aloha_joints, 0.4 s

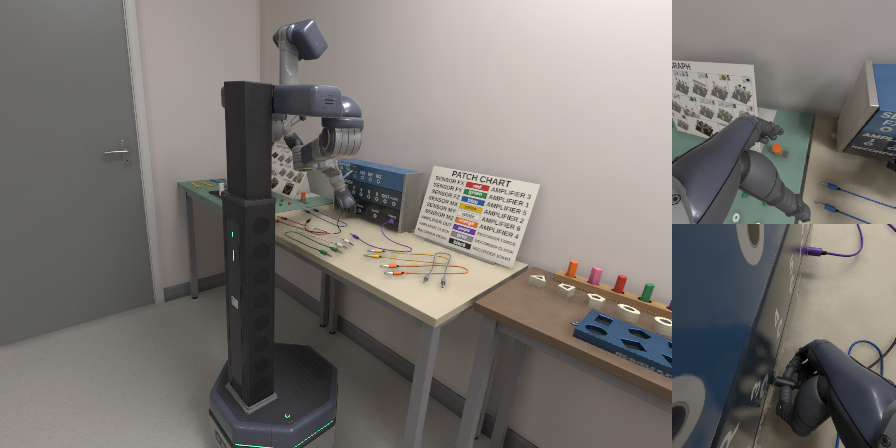R joints -71 70 90 38 -102 -63 151, 526 178 35, 53 40 -75, -7 -86 -50, 0, tips 14 37 105, 18 60 107, 7 45 63, -10 44 55, -22 42 51. L joints 78 52 -38 103 55 -105 36, 422 435 252, 10 -42 -90, -81 -57 17, 96, tips 15 12 123, 21 -106 124, 4 -106 125, -13 -107 122, -28 -104 102. Torso joints 615. Base. Camera -670 -1013 496, 65 70 -30, 74 -67 6
[1.367, 0.913, -0.663, 1.806, 0.962, -1.825, 0.621, 1.00, 0.015, 0.012, 0.123, 0.021, -0.106, 0.124, 0.004, -0.106, 0.125, -0.013, -0.107, 0.122, -0.028, -0.104, 0.102, -1.239, 1.230, 1.567, 0.670, -1.776, -1.106, 2.632, 0.00, 0.014, 0.037, 0.105, 0.018, 0.060, 0.107, 0.007, 0.045, 0.063, -0.010, 0.044, 0.055, -0.022, 0.042, 0.051, 0.615, 0.000, 0.000, 0.000]

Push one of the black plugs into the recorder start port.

[1.364, 0.913, -0.665, 1.803, 0.959, -1.822, 0.621, 1.00, 0.015, 0.012, 0.123, 0.021, -0.106, 0.124, 0.004, -0.106, 0.125, -0.013, -0.107, 0.122, -0.028, -0.104, 0.102, -1.214, 1.233, 1.559, 0.647, -1.783, -1.099, 2.634, 0.00, 0.020, 0.057, 0.092, 0.023, 0.040, 0.095, 0.007, 0.045, 0.063, -0.010, 0.044, 0.055, -0.021, 0.041, 0.051, 0.615, 0.000, 0.000, 0.000]
